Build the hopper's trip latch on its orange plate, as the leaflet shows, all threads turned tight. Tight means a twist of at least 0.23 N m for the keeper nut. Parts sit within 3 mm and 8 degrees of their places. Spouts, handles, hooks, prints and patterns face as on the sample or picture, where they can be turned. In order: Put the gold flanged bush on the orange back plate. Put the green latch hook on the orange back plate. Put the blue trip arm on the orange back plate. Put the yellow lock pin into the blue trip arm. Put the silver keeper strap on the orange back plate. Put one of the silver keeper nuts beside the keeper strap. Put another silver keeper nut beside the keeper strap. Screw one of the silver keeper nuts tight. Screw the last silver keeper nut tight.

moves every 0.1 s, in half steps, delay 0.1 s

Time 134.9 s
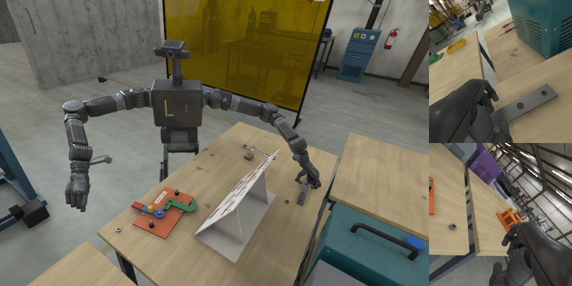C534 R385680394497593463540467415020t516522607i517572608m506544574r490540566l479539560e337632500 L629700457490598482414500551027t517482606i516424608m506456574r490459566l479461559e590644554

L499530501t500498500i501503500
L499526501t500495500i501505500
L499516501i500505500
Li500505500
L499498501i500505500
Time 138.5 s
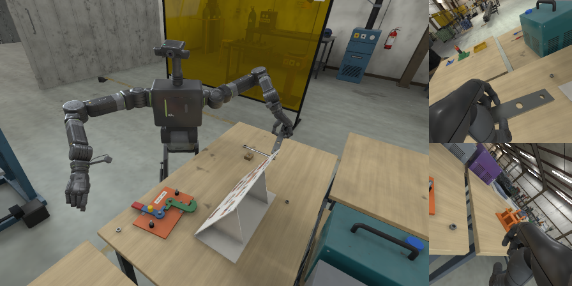C534 R385680395497593462540467415020t516522607i517572608m506544574r490540566l479539560e337632500 L593654501490597480412501547016t517475607i517433609m506455563r490457556l478458551e578605601

L407492460499498501500
L411496458e542544420
L415500457
L421500456
L431502463
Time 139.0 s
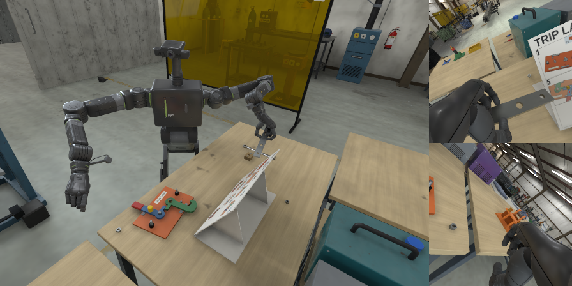C534 R385680394497593462540467415020t516522607i517572608m506544574r490540566l479539560e337632500 L569654490490597479411501546016t518475607i517433609m506455563r490457556l478458551e590619578

L444502469499498501500e511642368
L447502472e492608377
L446500470e486548402
L444500469e489494426
L446502470e488472436
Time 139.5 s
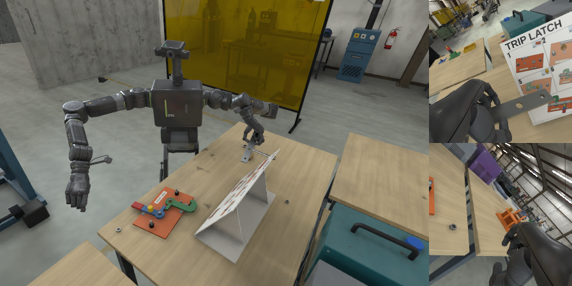C534 R385680394497593462540467415020t516522607i517572608m506544574r490540566l479539560e337632500 L554655481490597478411500545016t518475607i517433609m506455563r490457556l478458551e589640549

L442504469e483468432
L431506460500498500500e477458421
L421508451e465456407
L416510449499498501500e455464406
L416512449e450476409
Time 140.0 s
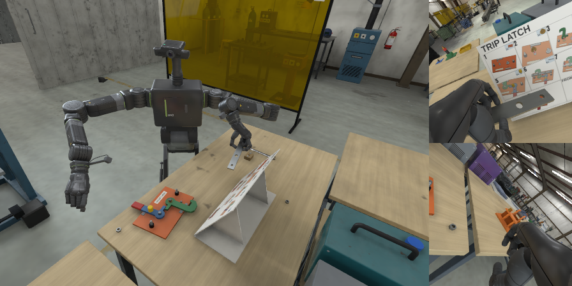C534 R384681394497593462540467415020t516522607i517572608m506544574r490540566l479539560e337632500 L536658469490597479410501544016t518475607i517433609m506455563r490457556l478458551e582631526

L418512451e446474417
L418516451e442460424
L421516451499498501500t499484492e434450430
L421516451e428448436
L421516451e422448441
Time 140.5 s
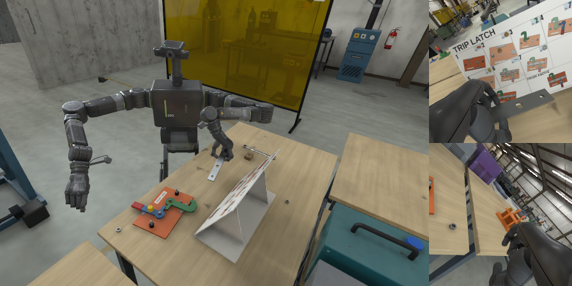C534 R384681394497593463540467414020t516522607i517572608m506544574r490540566l479539560e337632500 L514664455490597478409500542016t517475607i517433609m506455563r490457556l478458551e565620506

L422518449497498500500e420462445
L422520449e421488448
L424520450e421512451
L424522450e417514455
L424524450499498501500
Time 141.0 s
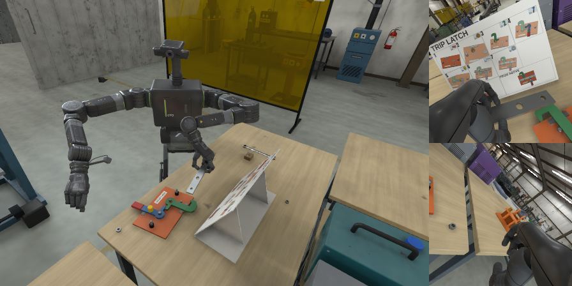C534 R384681394497593463540467414020t516522607i517572608m506544574r490540566l479539560e337632500 L492670440491597477409501541016t516475607i517433609m506455563r490457556l478458551e543617491

L426522450
L425524449
L425526449499500501500
L425530449499498501500e401528481
L428536452e402544487
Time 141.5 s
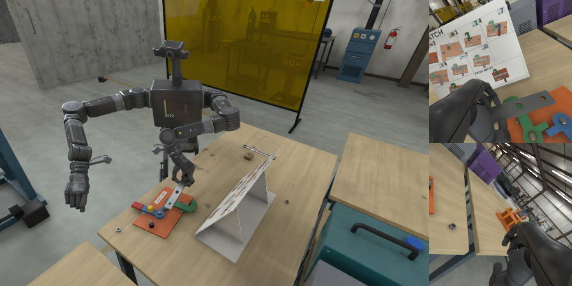C534 R384681394497593463540467414020t516522607i517572608m506544574r490540566l479539560e337632500 L471679425490597477408501540016t516475607i517433609m506455563r490457556l478458551e518624484

L437540457e413560495
L453544469499500501500e432558501
L473536482e456544504
L490522493e476530503
L500508500e490520502
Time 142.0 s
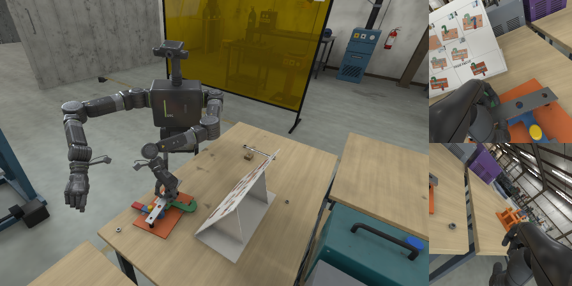C534 R384681394497593463540467414020t516522607i517572608m506544574r490540566l479539560e337632500 L457690416490597476408500539016t516475607i517433609m506455563r490457556l478458551e503636484

L503500503e496510502
Le497502500
hold
hold
Lt502484491
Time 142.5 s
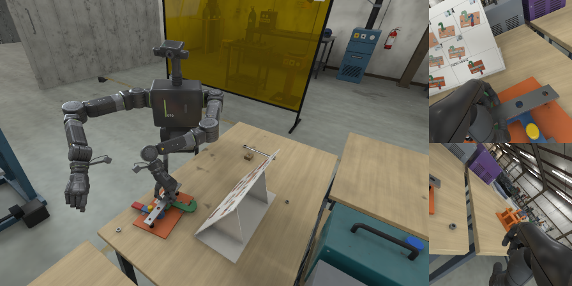C534 R384681394497593463540467415020t516522607i517572608m506544574r490540566l479539560e337632500 L457691415490597476408500539016t516475607i517433609m506455563r490457556l478458551e503637484

hold
L504494504
L506494505
hold
hold
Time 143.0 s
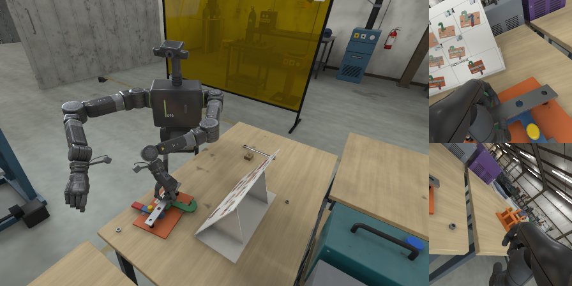C534 R384681394497593463540467414020t516522607i517572608m506544574r490540566l479539560e337632500 L458691415490597476408500539016t517475607i517433609m506455563r490457556l478458551e503637484

hold
L504494504496500502500
L504496504492500503500
L507496504489500506500
L507496504488500508500
L504496504490500505500
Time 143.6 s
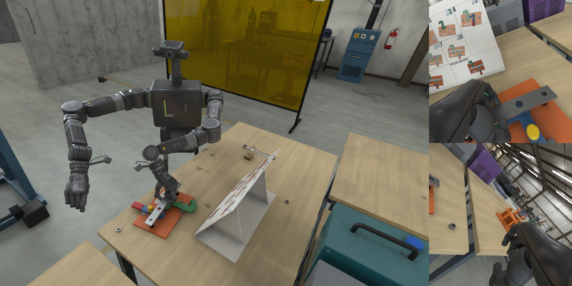C534 R384681394497593463540467415020t516522607i517572608m506544574r490540566l479539560e337632500 L458691415487595470408500540016t517475607i517433609m506455563r490457556l478458551e508638483

hold
L502498504499500501500
L502502504
L503502503
L503500503
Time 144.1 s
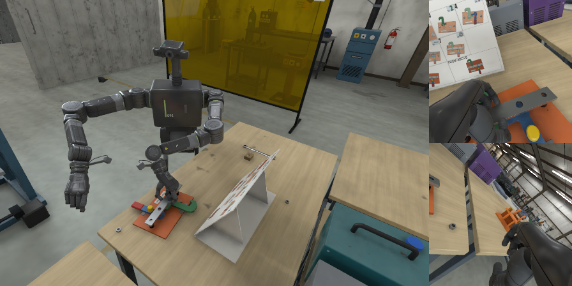C534 R384681394497593463540467415020t516522607i517572608m506544574r490540566l479539560e337632500 L458692415485593467408499540016t517475607i517433609m506455563r490457556l478458551e509639483

hold
hold
hold
L500494503496498502500
L500496503492498503500
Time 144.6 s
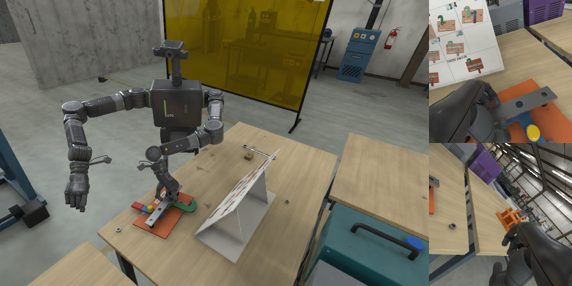C534 R384681394497593463540467415020t516522607i517572608m506544574r490540566l479539560e337632500 L458692415485593466408499539016t517475607i517433609m506455563r490457556l478458551e509640484

L502496504492498503500
L502496504493500505500
L503496503495500503500
hold
L500496503e496512502
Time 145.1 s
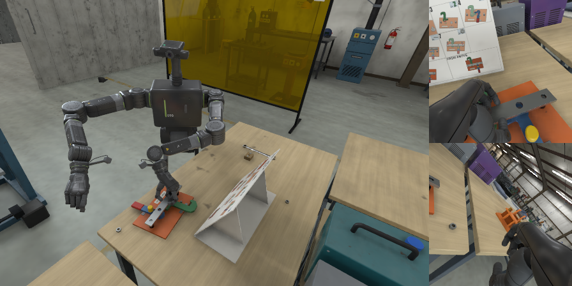C534 R384681394497593463540467415020t516522607i517572608m506544574r490540566l479539560e337632500 L458692415483590461408499539016t516475607i517433609m506455563r490457556l478458551e510640484

L500498503e493520502
L502506504e496514502
L502510504
L503508503
L501502501
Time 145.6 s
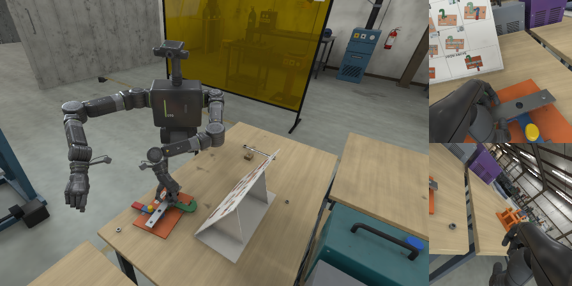C534 R384681394497593463540467415020t516522607i517572608m506544574r490540566l479539560e337632500 L458695415483590461408499539016t516475607i517433609m506455563r490457556l478458551e510644484

hold
hold
L503496503
L503492503
L503486503
L503482503
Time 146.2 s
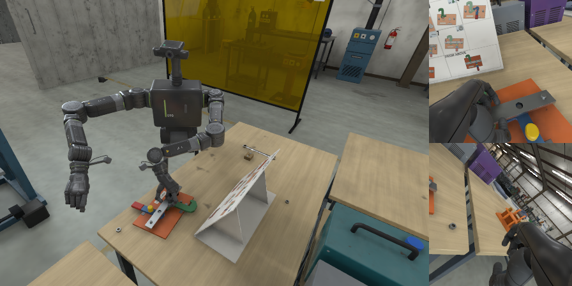C534 R384681394497593463540467414020t516522607i517572608m506544574r490540566l479539560e337632500 L458694415483591461408499539016t516475607i517433609m506455563r490457556l478458551e510644484

L502482504
hold
L500492503
hold
hold
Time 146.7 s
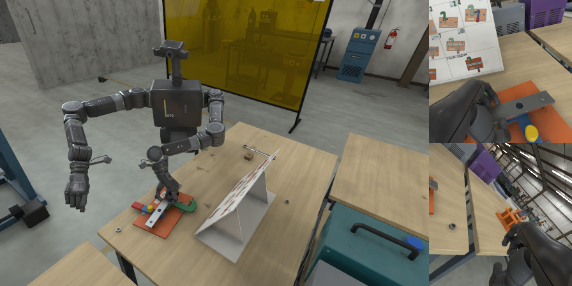C534 R384681394497593463540467415020t516522607i517572608m506544574r490540566l479539560e337632500 L458693415483590461408499539016t517475607i517433609m506455563r490457556l478458551e510643484

L503494503
hold
L503496503496500502500
L502496504492500503500
L503496505488498505500
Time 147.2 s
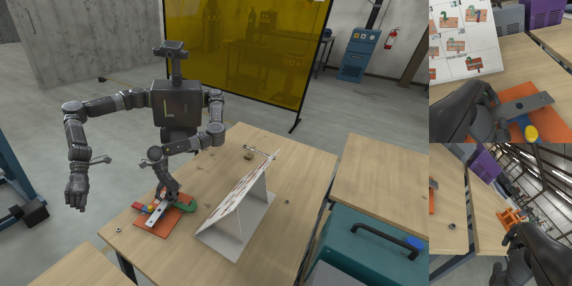C534 R384681394497593463540467415020t516522607i517572608m506544574r490540566l479539560e337632500 L458693415482589458408499539016t517475607i517433609m506455563r490457556l478458551e511643484

L503496505485498505500
hold
hold
hold
hold
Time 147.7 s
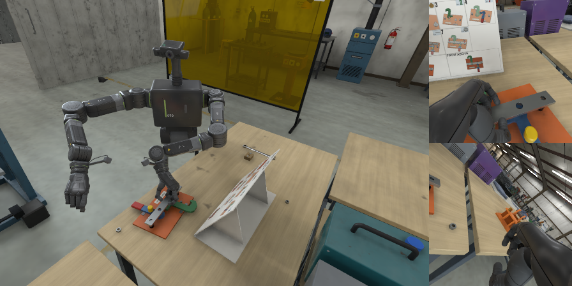C534 R384681394497593463540467415020t516522607i517572608m506544574r490540566l479539560e337632500 L458693415480586452408500538016t516475607i517433609m506455563r490457556l478458551e513644484

hold
L500494503497500500500
L500494503496500502500
L502496504496500502500
hold
